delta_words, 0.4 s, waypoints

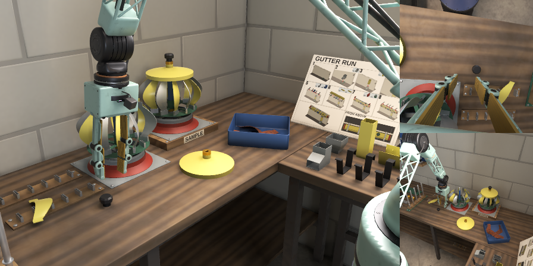R -253 501 970, -9 99 -6, -71 -10 -69, 58. Base. Camera 1371, 0 38 92, 100 1 0

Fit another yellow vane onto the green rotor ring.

R left 160 down 9 near 54 tipnear 7 cw 7 tipright 8 open 1
